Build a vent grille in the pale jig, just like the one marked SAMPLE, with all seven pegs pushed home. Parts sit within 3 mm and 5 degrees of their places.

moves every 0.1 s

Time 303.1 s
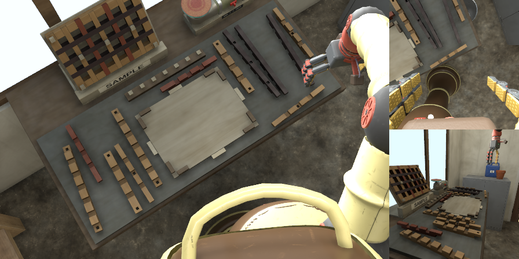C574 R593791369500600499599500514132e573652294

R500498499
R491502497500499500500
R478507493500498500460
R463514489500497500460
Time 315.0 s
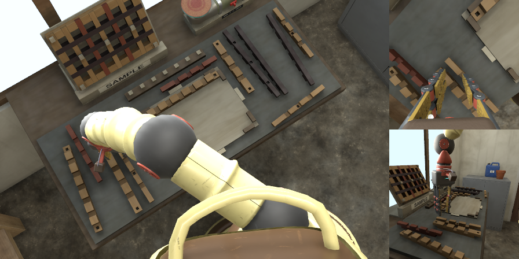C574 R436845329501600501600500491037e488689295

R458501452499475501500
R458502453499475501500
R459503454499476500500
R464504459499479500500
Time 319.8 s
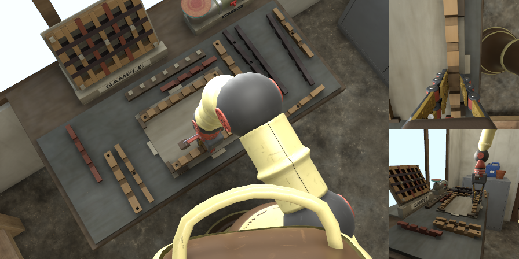C574 R508850338500600500553500415023e523681310

hold
hold
hold
hold
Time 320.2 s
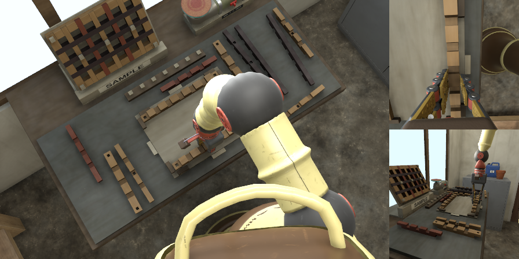C574 R508850338500600500553500415023e523681311

hold
hold
R501503499
R501508498
R501509498
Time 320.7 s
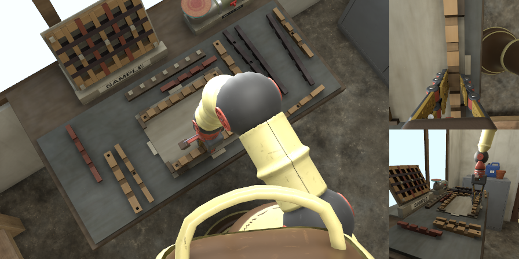C574 R508852337500600500553500415023e523683312

R501505499
R501503499
hold
hold
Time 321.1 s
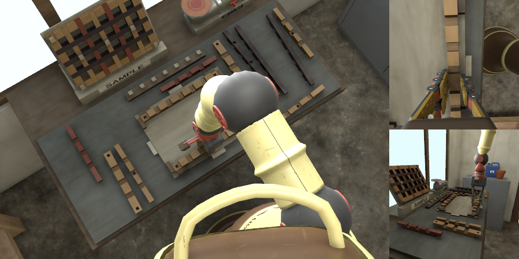C574 R508855337500600500553500415023e522684313

R501499499
hold
hold
R501499499500500500515
R501499499500500500510
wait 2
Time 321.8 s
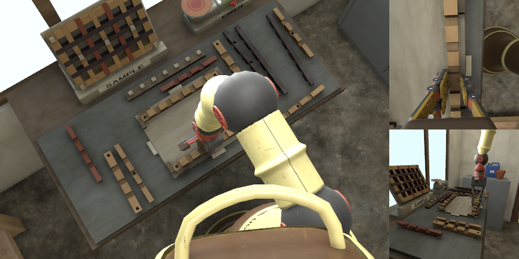C574 R508855337500600500553500415024e522684313

hold
hold
hold
hold
hold
